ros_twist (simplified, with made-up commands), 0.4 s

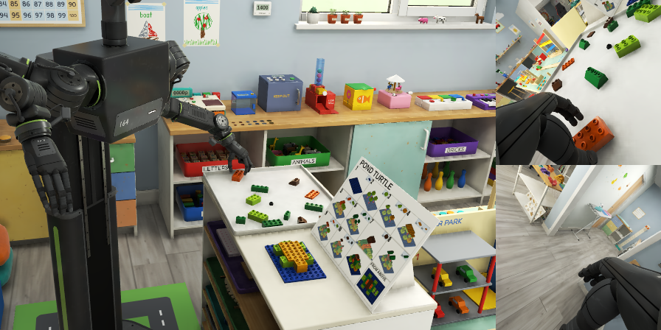R 276 -441 422, 0 0 -100, 92 -39 0, 81, tips 13 -10 103, 18 89 104, 3 90 105, -11 90 102, -24 88 86. L 98 621 38, 0 0 -100, -97 -22 0, 45, tips 12 -11 105, 20 -69 106, 5 -68 105, -9 -34 56, -18 -33 50. Base. Camera 1013 -1094 910, -42 82 -40, 88 47 5

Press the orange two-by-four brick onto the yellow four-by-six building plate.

right_twist: {linear: {x: 0.000, y: 0.000, z: 0.000}, angular: {x: 0.00, y: 0.00, z: 0.00}}
right_gripper: {position: 0.081}
right_thumb: {thumb_x: 0.000, thumb_y: 0.000, thumb_z: 0.000}
right_index: {index_x: 0.000, index_y: 0.000, index_z: 0.000}
right_middle: {middle_x: 0.000, middle_y: 0.000, middle_z: 0.000}
right_ring: {ring_x: 0.000, ring_y: 0.000, ring_z: 0.000}
right_little: {little_x: 0.000, little_y: 0.000, little_z: 0.000}
left_twist: {linear: {x: 0.000, y: 0.001, z: -0.016}, angular: {x: 0.00, y: 0.00, z: 0.00}}
left_gripper: {position: 0.045}
left_thumb: {thumb_x: 0.000, thumb_y: 0.000, thumb_z: 0.000}
left_index: {index_x: 0.000, index_y: 0.000, index_z: 0.000}
left_middle: {middle_x: 0.000, middle_y: 0.000, middle_z: 0.000}
left_ring: {ring_x: 0.000, ring_y: 0.000, ring_z: 0.000}
left_little: {little_x: 0.000, little_y: 0.000, little_z: 0.000}
cmd_vel: {linear: {x: 0.000, y: 0.000}, angular: {z: 0.000}}
